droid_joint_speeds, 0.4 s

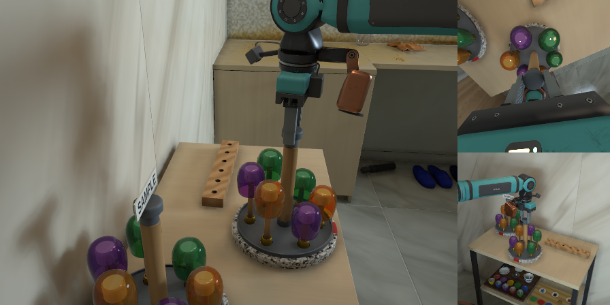R joints 30 -5 100 0 86 167, 532 -271 1014, 0 0 -100, -29 -96 0, 38. Camera 621 371 1316, 4 -88 -47, -100 -4 0

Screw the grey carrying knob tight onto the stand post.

[0.00, 0.00, 0.00, -0.01, 0.00, -0.15, 0.51]
